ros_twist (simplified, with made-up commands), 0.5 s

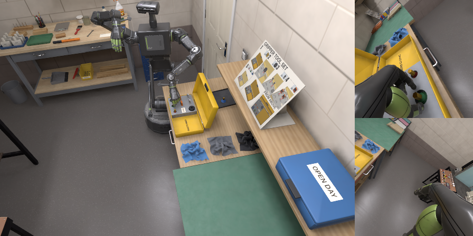R 406 -214 505, 0 0 -100, 100 0 0, 96, tips 15 -12 123, 21 106 124, 4 106 125, -13 107 122, -28 104 102. L 599 158 62, 0 0 -100, -96 -27 0, 19, tips 15 -22 124, 15 -69 125, 7 -44 67, -10 -40 59, -22 -40 53. Base. Camera 2005 266 1397, -68 -4 -73, 0 100 -6

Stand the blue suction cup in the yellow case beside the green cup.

right_twist: {linear: {x: -0.001, y: 0.000, z: 0.000}, angular: {x: 0.00, y: 0.00, z: 0.00}}
right_gripper: {position: 0.096}
right_thumb: {thumb_x: 0.000, thumb_y: 0.000, thumb_z: 0.000}
right_index: {index_x: 0.000, index_y: 0.000, index_z: 0.000}
right_middle: {middle_x: 0.000, middle_y: 0.000, middle_z: 0.000}
right_ring: {ring_x: 0.000, ring_y: 0.000, ring_z: 0.000}
right_little: {little_x: 0.000, little_y: 0.000, little_z: 0.000}
left_twist: {linear: {x: 0.000, y: 0.000, z: 0.000}, angular: {x: 0.00, y: 0.00, z: 0.00}}
left_gripper: {position: 0.019}
left_thumb: {thumb_x: 0.000, thumb_y: -0.004, thumb_z: 0.000}
left_index: {index_x: 0.000, index_y: 0.000, index_z: 0.000}
left_middle: {middle_x: -0.002, middle_y: 0.001, middle_z: 0.012}
left_ring: {ring_x: 0.000, ring_y: 0.000, ring_z: 0.009}
left_little: {little_x: 0.001, little_y: 0.002, little_z: 0.010}
cmd_vel: {linear: {x: 0.000, y: 0.000}, angular: {z: 0.000}}
